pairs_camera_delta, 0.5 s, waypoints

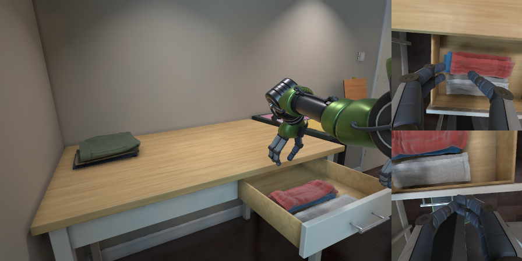R 566 151 650, -9 90 43, 92 -10 39, 0, tips 0 -4 144, 12 6 146, -12 4 146. L 296 93 739, -6 89 45, 92 -12 37, 41, tips 0 30 146, 12 -29 147, -12 -29 147. Base. Camera 1184, -5 -96 -26

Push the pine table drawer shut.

R: position x=+12 y=+58 z=-9 rotation rx=+2.2 ry=-0.8 rz=+2.6 thumb thumb_x=+0 thumb_y=+1 thumb_z=+0 index index_x=+0 index_y=-1 index_z=+0 middle middle_x=+0 middle_y=+0 middle_z=+0 | L: position x=+0 y=-8 z=-1 rotation rx=+1.2 ry=+0.1 rz=-0.7 grip=-1 thumb thumb_x=+0 thumb_y=+0 thumb_z=+0 index index_x=+0 index_y=-1 index_z=+0 middle middle_x=+0 middle_y=+0 middle_z=+0 | base forward=+0 left=+0 turn_left=+0.0
